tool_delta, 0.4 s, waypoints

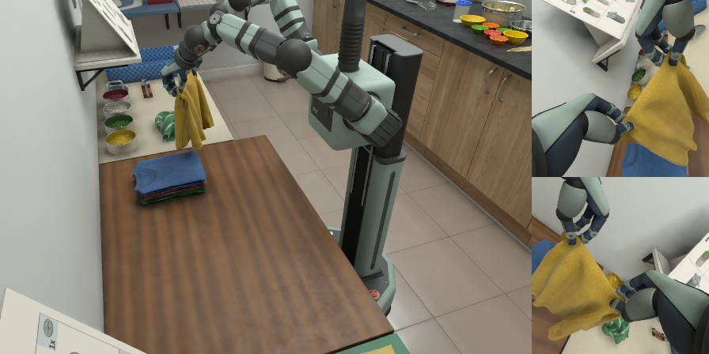R -239 535 1272, -1 100 -9, -100 -2 -8, 0, tips 14 38 102, 17 51 106, 4 49 105, -11 42 103. L -263 535 1142, 3 100 8, 93 1 -37, 0, tips 18 -37 103, 17 -49 106, 7 -46 106, -11 -40 102. Base. Camera 835, 0 60 80, 100 0 0

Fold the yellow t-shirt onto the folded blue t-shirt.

R501500500500499500500t504527483i499476488m500488494r500501500 L499501500501500501500t500470481i499524488m496511494r500500500 B500500500
